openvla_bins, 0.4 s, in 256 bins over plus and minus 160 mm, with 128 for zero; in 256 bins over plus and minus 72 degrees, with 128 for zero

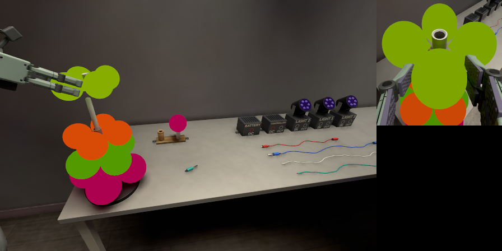R -336 -114 479, 51 12 85, 81 29 -52, 70. Base. Head -9 30. Camera 587, 0 -87 -50

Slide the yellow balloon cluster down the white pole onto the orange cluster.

117 141 135 128 127 128 146 128 128 128 128 128
